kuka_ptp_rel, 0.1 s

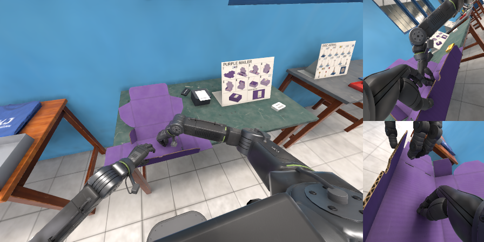R joints 50 30 -70 95 57 -59 -3, 491 -30 794, -4 -9 -100, 49 87 -10, 0, tips 11 41 103, 17 39 104, 4 41 104, -10 42 101, -23 44 92. L joints 10 42 -43 133 18 -46 21, 406 46 866, 31 -29 -91, -67 61 -42, 36, tips 11 -15 105, 17 -64 105, 3 -64 105, -10 -63 102, -23 -65 92. Torso joints 704. Base. Camera 125 -20 1374, 65 -19 -74, -27 -96 0

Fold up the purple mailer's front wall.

R: PTP_REL {A1 0.00, A2 -0.11, A3 -0.03, A4 -0.01, A5 -0.10, A6 -0.03, A7 0.10}
R: GRIP(0.3)
L: PTP_REL {A1 4.19, A2 2.19, A3 -1.25, A4 -0.64, A5 5.20, A6 -0.31, A7 -2.61}
L: GRIP(35.2)
